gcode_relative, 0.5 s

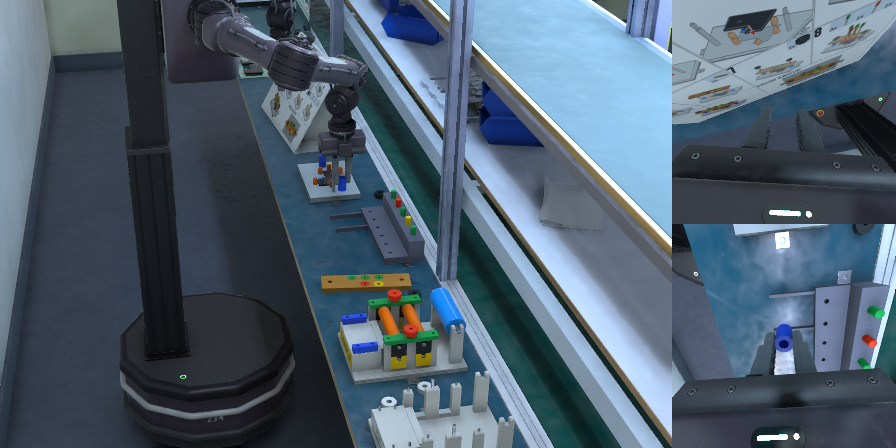R 359 -271 131, 0 0 -100, 100 0 0, 19. L 300 332 160, 0 -1 -100, -34 -94 0, 29. Base. Camera -98 -2500 1238, 17 86 -48, 98 -20 0

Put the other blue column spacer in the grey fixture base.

T1 G91 G1 X7.0 Y121.4 Z11.6 A0.0 B0.0 C0.0 S0.0
T2 G91 G1 X-2.7 Y13.2 Z0.0
